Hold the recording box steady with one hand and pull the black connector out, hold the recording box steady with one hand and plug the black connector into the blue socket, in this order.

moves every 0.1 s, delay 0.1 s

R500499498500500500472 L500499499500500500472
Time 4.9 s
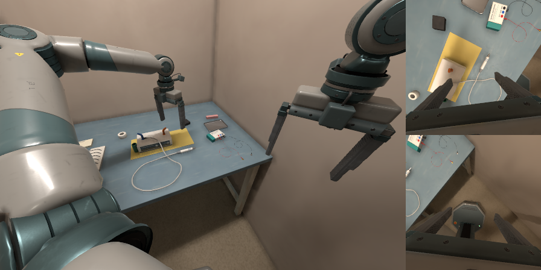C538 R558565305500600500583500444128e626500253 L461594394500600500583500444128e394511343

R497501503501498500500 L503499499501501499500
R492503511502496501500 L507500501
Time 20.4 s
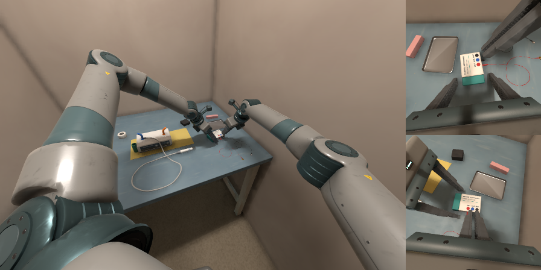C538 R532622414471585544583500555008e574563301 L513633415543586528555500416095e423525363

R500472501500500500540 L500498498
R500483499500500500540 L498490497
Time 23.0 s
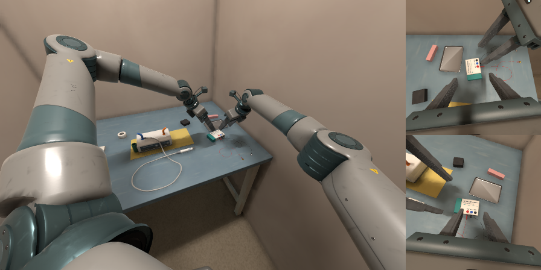C538 R532613415471585544583500555060e573557302 L507608411543586528555500417095e410516354

hold
hold
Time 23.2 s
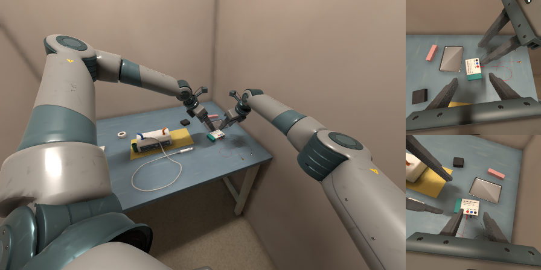C538 R532613415471585544583500555060e573557302 L507608411543586528555500417095e410516354

done
